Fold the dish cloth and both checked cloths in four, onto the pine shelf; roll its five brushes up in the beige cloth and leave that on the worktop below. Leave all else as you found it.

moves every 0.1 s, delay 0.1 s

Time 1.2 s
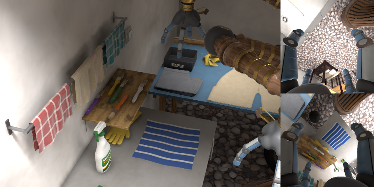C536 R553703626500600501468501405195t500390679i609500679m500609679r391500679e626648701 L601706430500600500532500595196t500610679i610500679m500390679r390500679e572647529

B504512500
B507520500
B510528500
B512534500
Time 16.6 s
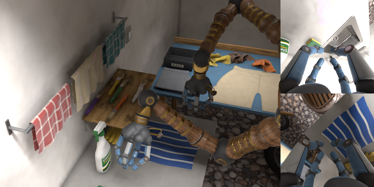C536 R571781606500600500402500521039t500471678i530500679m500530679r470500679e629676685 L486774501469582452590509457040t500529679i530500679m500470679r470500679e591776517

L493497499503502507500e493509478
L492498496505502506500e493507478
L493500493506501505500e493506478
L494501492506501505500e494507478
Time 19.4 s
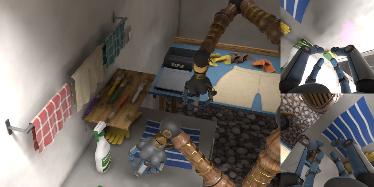C536 R571781606500600500402500521039t500471678i530500679m500530679r470500679e629676685 L498789509458590512585543470040t500529679i530500679m500470679r470500679e601793468

L507501503503500499500e502500498
L506501502503500499500
L505501501
L504500501501501499500
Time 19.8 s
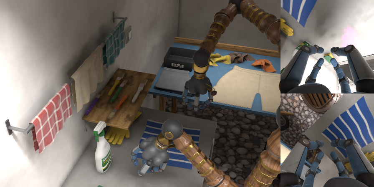C536 R571781606500600500402500521039t500471678i530500679m500530679r470500679e629676685 L501790511460590516586543471040t500529679i530500679m500470679r470500679e603793468

hold
L501499499501500500500
hold
hold
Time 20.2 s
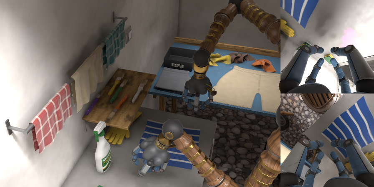C536 R571781606500600500402500521039t500471678i530500679m500530679r470500679e629676685 L502790511461590517586543471040t500529679i530500679m500470679r470500679e603793468

hold
L500498500
L499496503501500501500
L498492507502500502500
L497489510503500502500e490498496
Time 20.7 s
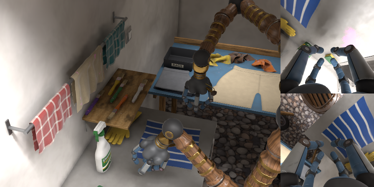C536 R571781606500600500402500521039t500471678i530500679m500530679r470500679e629676685 L502789512460590518585544472040t500529679i530500679m500470679r470500679e603793468

L496487512504501503500e487497494
L495484514504501503500e486497495
L495482517505501503500e484496496
L496481518505501504500e483496494
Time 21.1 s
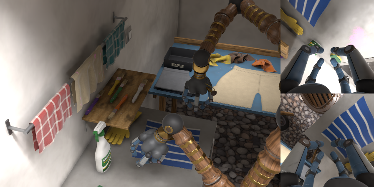C536 R571781606500600500402500521039t500471678i530500679m500530679r470500679e629676685 L499782519456587523583549473040t500529679i530500679m500470679r470500679e598792466

L498480519505502504500e482495491
L499480520506502503500e482494489
L501482520506502503500e482493488
L503484519505503503500e481493485
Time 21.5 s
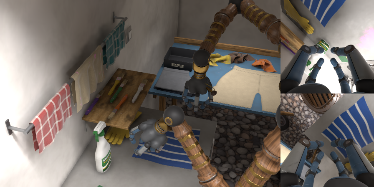C536 R571781606500600500402500521039t500471678i530500679m500530679r470500679e629676685 L498775528453583530580554476040t500529679i530500679m500470679r470500679e591790463

L505486518505503502500e481492483
L508489517505503500500e482491481
L511493515504503499500e483491480
L513498513503503499500e484491478
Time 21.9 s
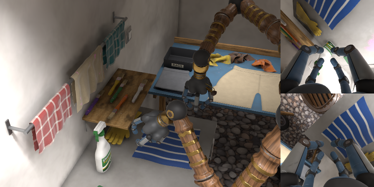C536 R571781606500600500402500521039t500471678i530500679m500530679r470500679e629676685 L501768538452579537578558477040t500529679i530500679m500470679r470500679e583787456

L515502510503502498500e486490475
L517506507502502496500e487489474
L518510504502502495500e489489474
L519514502501502495500e491490474
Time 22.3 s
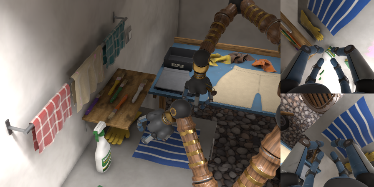C536 R571781606500600500402500521039t500471678i530500679m500530679r470500679e629676685 L506770542455580540579557476040t500529679i530500679m500470679r470500679e577782446

L520516499500502494500e492490475
L521517496500501493500e493489476
L521518494499501493500e495490477
L520519493499501493500e496490479
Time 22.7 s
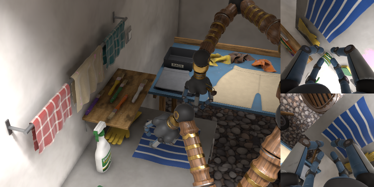C536 R571781606500600499402500521039t500471678i530500679m500530679r470500679e629676685 L517778542463583541584549475040t500529679i530500679m500470679r470500679e575779434

L518518492499500493500e497491481
L517516492498500494500e497492484
L515513492498500494500e498493487
L512511493499499495500e499494490
